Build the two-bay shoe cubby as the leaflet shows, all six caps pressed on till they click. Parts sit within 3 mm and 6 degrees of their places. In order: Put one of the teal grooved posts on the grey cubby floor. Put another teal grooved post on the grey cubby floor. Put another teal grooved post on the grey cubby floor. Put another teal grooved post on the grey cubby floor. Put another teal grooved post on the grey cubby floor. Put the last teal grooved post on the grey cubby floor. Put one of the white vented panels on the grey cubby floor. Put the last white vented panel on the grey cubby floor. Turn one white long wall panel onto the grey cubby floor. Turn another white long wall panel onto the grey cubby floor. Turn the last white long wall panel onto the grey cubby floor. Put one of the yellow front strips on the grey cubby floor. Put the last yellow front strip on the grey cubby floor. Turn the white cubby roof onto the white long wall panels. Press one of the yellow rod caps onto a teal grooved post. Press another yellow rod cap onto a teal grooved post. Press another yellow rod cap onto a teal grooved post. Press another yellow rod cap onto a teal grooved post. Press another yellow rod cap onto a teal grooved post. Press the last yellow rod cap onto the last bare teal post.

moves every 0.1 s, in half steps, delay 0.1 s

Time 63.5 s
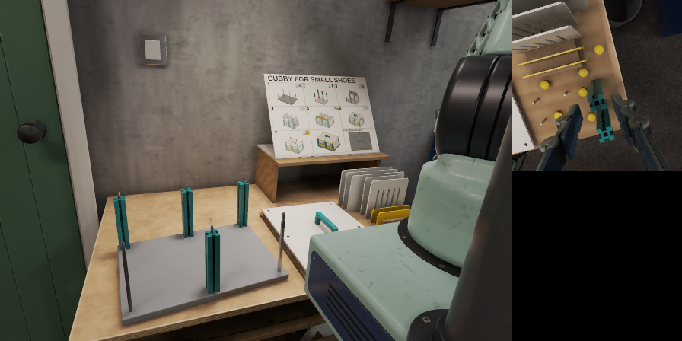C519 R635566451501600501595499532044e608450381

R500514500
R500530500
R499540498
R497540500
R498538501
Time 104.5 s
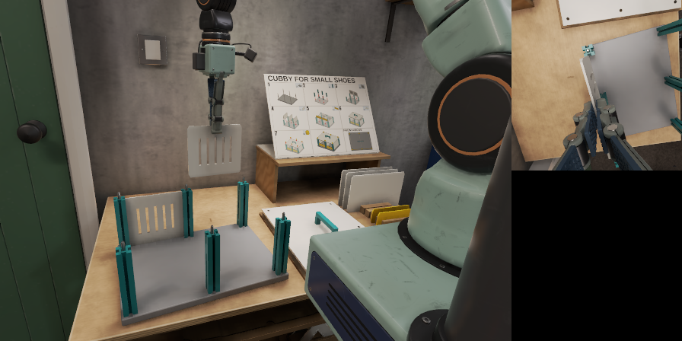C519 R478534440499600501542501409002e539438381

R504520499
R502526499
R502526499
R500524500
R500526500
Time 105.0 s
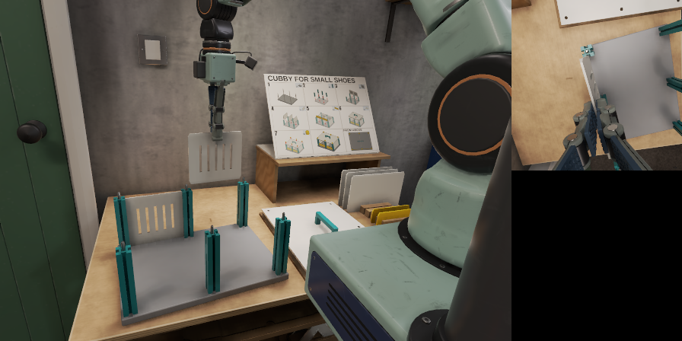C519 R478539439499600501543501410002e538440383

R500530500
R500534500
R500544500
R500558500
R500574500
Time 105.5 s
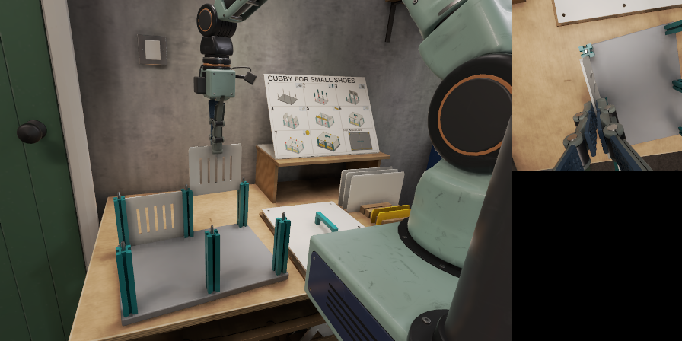C519 R478552440499600501543501410002e536443386

R500580500e489530527
R500580500e489532527
R500574500e488530523
R499560498e488526517
R500542500
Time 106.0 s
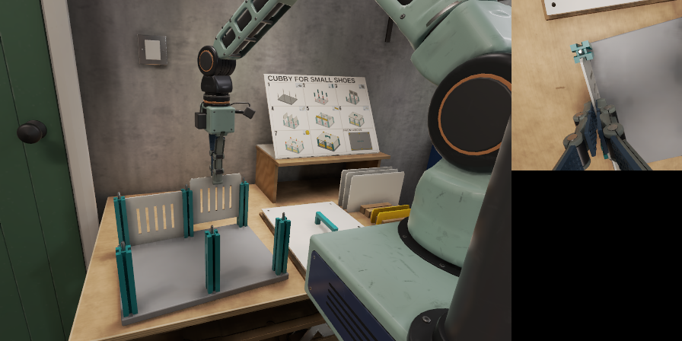C519 R478572439499600501543501410002e533452392

R501520502
hold
hold
R502502499500500500510
R502502499500500500508
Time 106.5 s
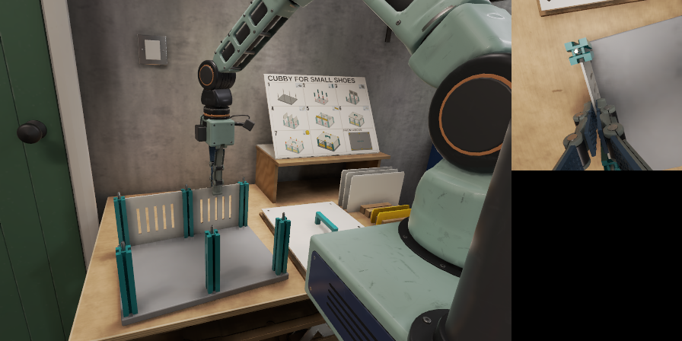C519 R478574440499600501543501410002e532453393

hold
hold
R500486500
R500460500
R515442506
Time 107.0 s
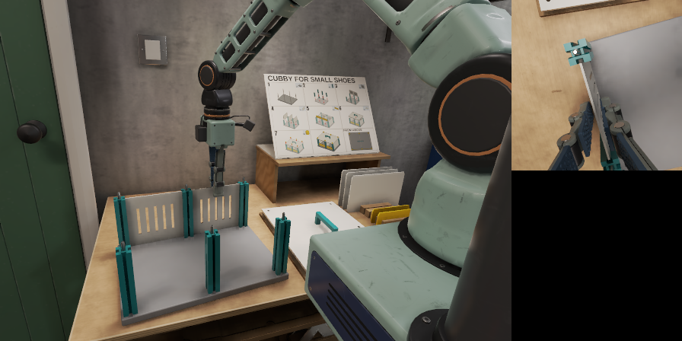C519 R478573440499600501543501410014e533451392

R544438516
R575454526500502500500
R593474535e558478499
R601488539499502498500e559488506
R603496538499502498500
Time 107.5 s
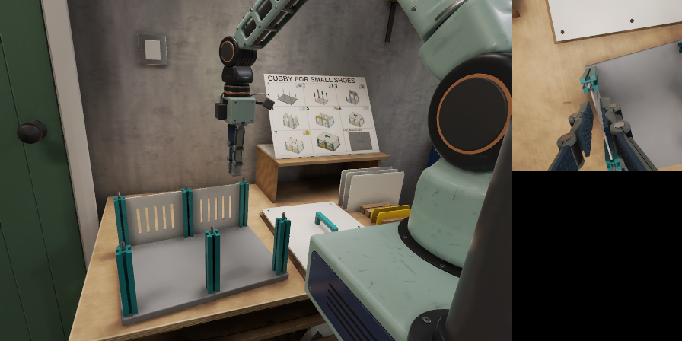C519 R495561446499600502542502409014e546443390

R604500537499504498500
R603500538
R602502541500504500500
R604504539
R607504540500504500500e553510511
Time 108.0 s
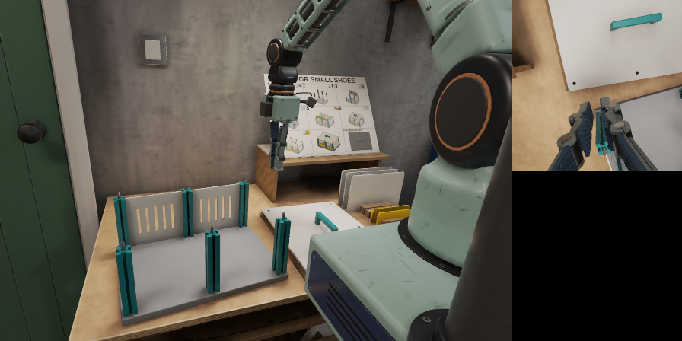C519 R524561456500600501539501408014e559443391

R604504539e553512511
R604506539499504498500e548516512
R601508536
R603508538502504499500
R604508539502504499500
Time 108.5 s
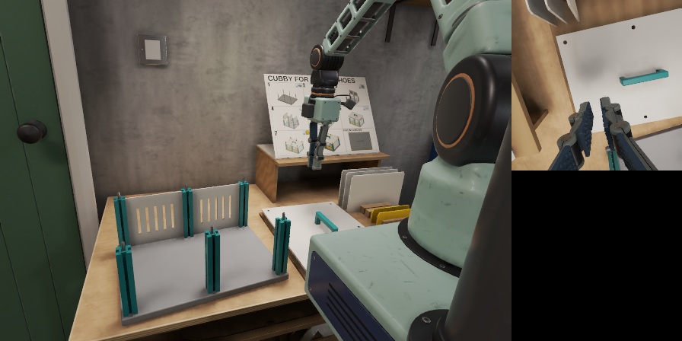C519 R552562466500600500536500407014e573447394

R604508539
R604510539500504500500
R604510539e549536517
R603510538e549540517
R603510538502502499500e544544516
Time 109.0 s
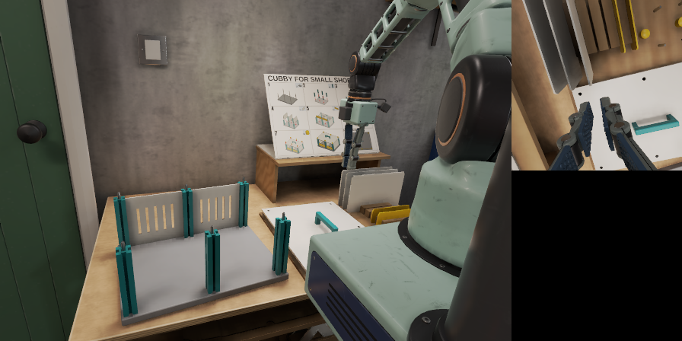C519 R580564476500600500533500406014e585456399

R600510537502504499500e538548518
R588508532e532546518
R566506524
R541504516
R516502507
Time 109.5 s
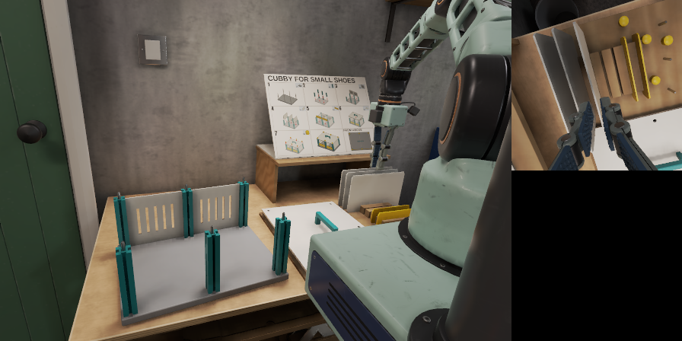C519 R603567485500600500532500405014e593468403

hold
hold
hold
hold
hold
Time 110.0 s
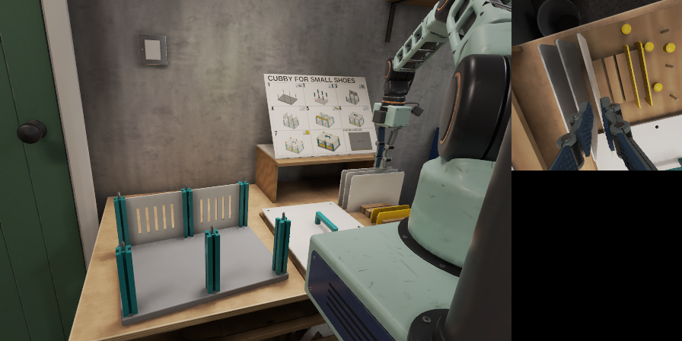C519 R604567485500600501532501405014e593468403

R498500501
hold
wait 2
R500510500
R502524499
R502532499
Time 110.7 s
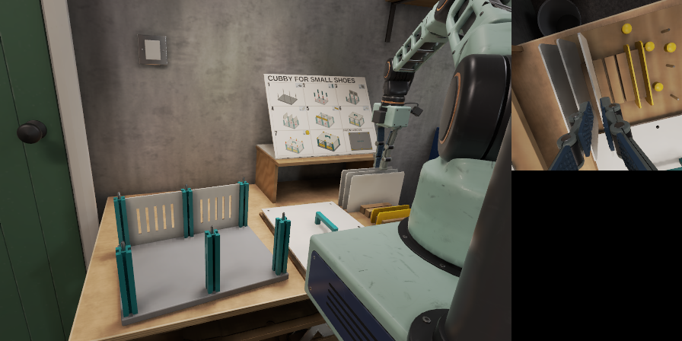C519 R604568485500600501532501405014e593469403

R500532500
R500532500
R500528500
R500516500
hold
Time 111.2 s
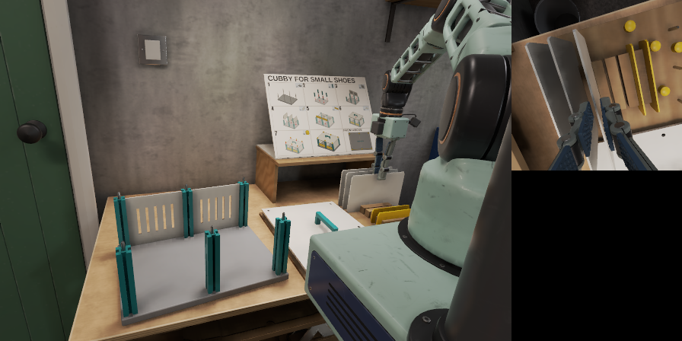C519 R604576485500600501532501405014e593472405

hold
R500500500500502500486
hold
hold
hold
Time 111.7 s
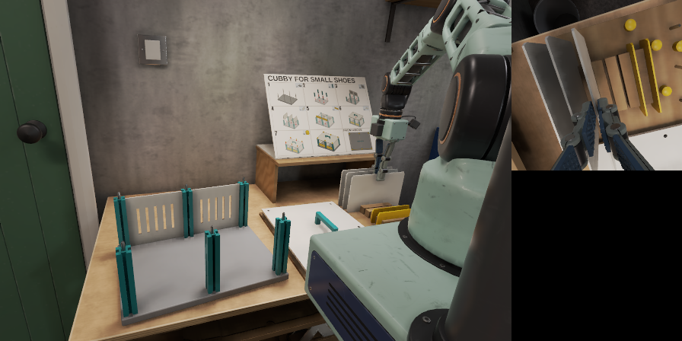C519 R604577485500600501531501405003e593472405

hold
hold
R500494500
R500474500
R497450497500498500500
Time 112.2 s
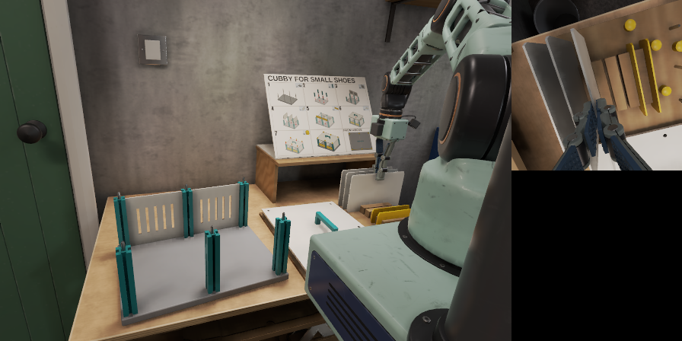C519 R604575485500600501531501405003e593471404

R481430489500496500500
R461426477500494500500
R438436465499490498500e481434467
R422450455497486500500
R414460451498482501500
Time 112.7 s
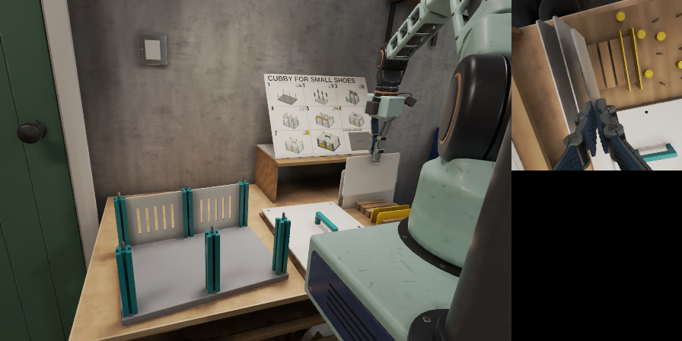C519 R589556477501600501540501408003e588455396

R411464451498480501500
R413468450498478501500
R410470449498476501500
R410470447498474501500
R412472448498474501500e475466469
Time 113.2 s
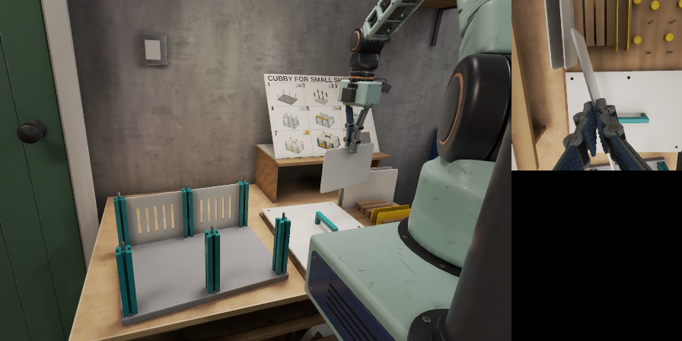C519 R567549464500600501557501418003e579440386

R410474449498472501500e476470470
R410476449497472500500e475472472
R408476446497470500500e472474471
R409476448498470501500e473478473
R409478448498468501500e474480475
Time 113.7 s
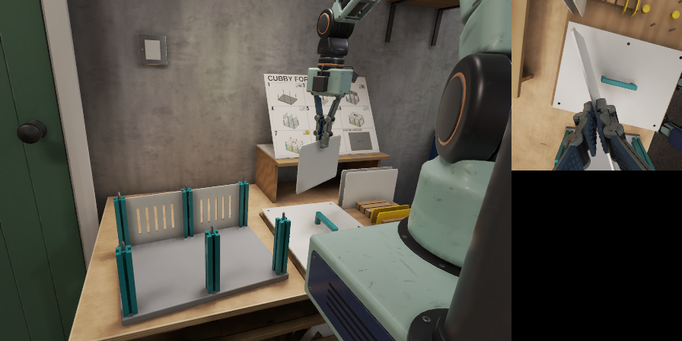C519 R542542450500600501577500437003e572432377

R409478448500468500500e474482477
R410480449500468500500
R412480448498468501500
R408482446498466501500
R409484448498466501500
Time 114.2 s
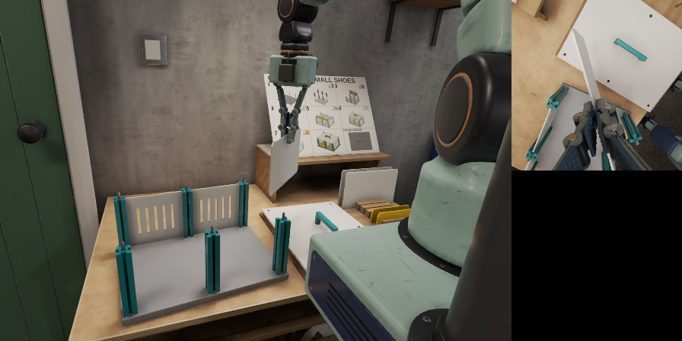C519 R517537436500600501593500464003e564428372

R409484448498468501500
R409484448498468501500
R409486448500468500500e474504503
R408486446500468500500e474506509
R410488449500470500500
